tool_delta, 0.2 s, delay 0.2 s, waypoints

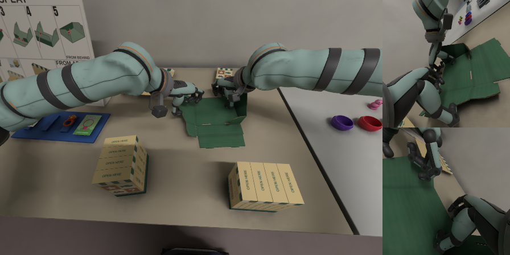R 94 326 360, -6 100 4, -47 -6 88, 30, tips 12 10 91, 13 68 91, 6 37 63. L -11 298 301, 11 99 8, -79 14 -59, 32, tips 12 -8 92, 13 -69 91, 5 -37 62. Base. Head 3 29. Camera 327, -1 79 61, 100 2 0

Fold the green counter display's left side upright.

R500499511499500500504t507496500i500500500m500500500 L498511501500500500493t502494497i500499500m500500500 B500500500 E502500
